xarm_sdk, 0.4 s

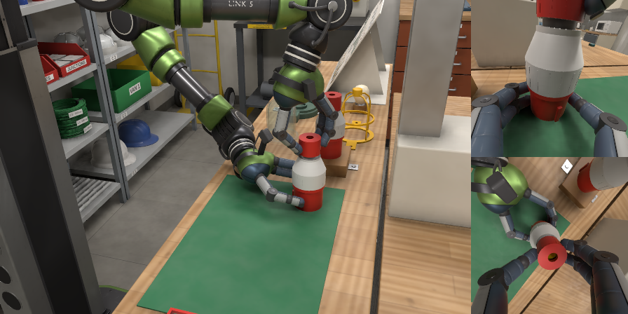R 621 46 137, 15 14 -98, 68 71 21, 31, tips 0 -24 144, 12 24 146, -12 24 146. L 615 50 24, 94 -20 -26, -20 -98 0, 49, tips 0 33 145, 12 -33 146, -12 -33 146. Camera 789 -666 492, -36 81 -46, 92 38 -5
right.set_servo_cartesian([621.0, 45.6, 136.8, 168.0, 0.6, 136.2])
right.set_gripper_position(207)
right.move_thumb(0.0, -24.0, 144.2)
right.move_index(11.5, 24.0, 146.2)
right.move_middle(-11.5, 23.8, 146.4)
left.set_servo_cartesian([615.5, 50.4, 24.1, 179.4, -74.8, -11.1])
left.set_gripper_position(330)
left.move_thumb(0.0, 33.1, 145.5)
left.move_index(11.5, -32.8, 146.0)
left.move_middle(-11.5, -33.0, 145.9)

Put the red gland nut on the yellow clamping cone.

right.set_servo_cartesian([620.4, 47.8, 134.8, 167.9, -0.1, 74.4])
right.set_gripper_position(107)
right.move_thumb(0.0, -2.9, 136.7)
right.move_index(11.5, 6.2, 140.3)
right.move_middle(-11.5, 4.9, 140.4)
left.set_servo_cartesian([616.9, 50.4, 23.1, 180.0, -74.7, -7.0])
left.set_gripper_position(232)
left.move_thumb(0.0, 9.1, 138.7)
left.move_index(11.5, -12.9, 141.5)
left.move_middle(-11.5, -15.0, 142.0)
